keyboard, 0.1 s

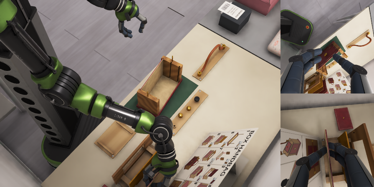R -4 1127 287, -38 87 -32, -73 -7 68, 0, tips 0 -7 145, 12 8 147, -12 8 147. L -62 984 868, 22 98 -3, 97 -21 14, 28, tips 0 23 145, 12 -22 146, -12 -22 146. Base. Camera 2039, -4 86 50, 100 4 0

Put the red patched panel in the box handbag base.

R> r8 w1 e1 l1
